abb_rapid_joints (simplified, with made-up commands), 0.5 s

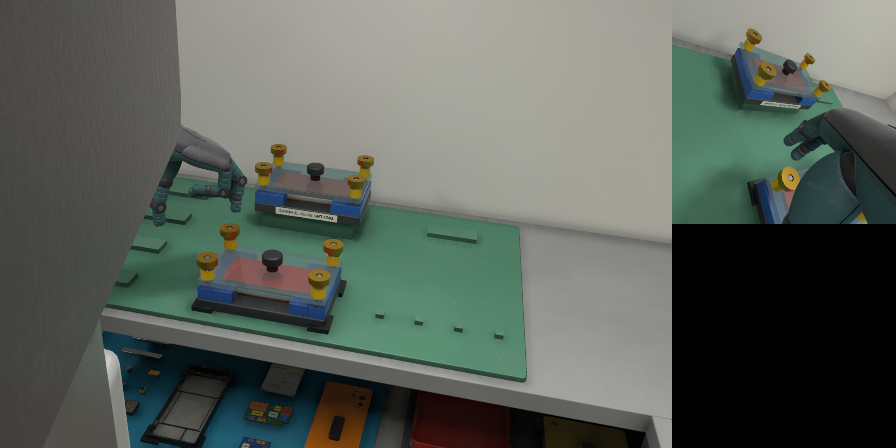R joints 1 79 34 -36 -63 71, 622 -101 112, 0 0 -100, 50 -87 0, 93, tips 15 -9 122, 23 103 119, 6 97 124, -9 31 78, -18 32 70. Torso joints 710. Base. Camera -204 -227 536, 88 -7 -47, -5 -100 5
MoveAbsJ [1.3,78.9,34.1,-35.5,-62.6,71.0], v10, fine, tool0;
g_MoveTo 93.1;
Set_thumb [14.9,-8.9,122.4];
Set_index [23.3,102.9,119.1];
Set_middle [5.9,96.8,123.7];
Set_ring [-8.8,31.3,78.2];
Set_little [-18.5,32.1,70.0];
Set_torso [710.2];
Set_base [0.0,0.0,0.0];

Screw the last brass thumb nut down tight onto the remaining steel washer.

MoveAbsJ [4.0,79.3,17.5,-30.5,-54.5,55.7], v150, fine, tool0;
g_MoveTo 83.3;
Set_thumb [14.9,-1.4,122.0];
Set_index [23.6,95.7,121.7];
Set_middle [6.2,93.5,123.1];
Set_ring [-8.8,31.4,77.4];
Set_little [-18.0,32.6,70.2];
Set_base [-0.1,0.1,0.0];
